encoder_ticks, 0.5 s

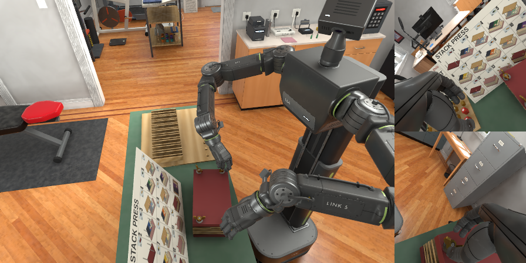R joints 73 30 -90 96 103 -57 -53, 436 7 144, 0 1 -100, -33 94 1, 23, tips 13 21 105, 20 57 106, 5 57 105, -8 34 55, -18 33 49. L joints 98 71 -100 109 71 -55 36, 542 305 266, 0 0 -100, -99 17 0, 34, tips 12 -16 104, 17 -62 106, 4 -62 105, -11 -63 102, -23 -65 92. Torso joints 847. Base. Camera 744 572 922, -24 -70 -68, -94 35 -2
2879,2385,1021,3137,3223,1399,1446,23,13,21,105,20,57,106,5,57,105,-8,34,55,-18,33,49,3163,2851,910,3290,2857,1422,2456,34,12,-16,104,17,-62,106,4,-62,105,-11,-63,102,-23,-65,92,847,0,0,2048

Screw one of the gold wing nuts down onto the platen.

2921,2394,1037,3164,3249,1371,1477,23,13,21,105,20,57,105,5,58,105,-8,34,55,-18,33,49,3163,2851,909,3290,2857,1423,2456,34,12,-16,104,17,-63,106,4,-62,106,-11,-63,102,-23,-66,91,847,0,0,2048
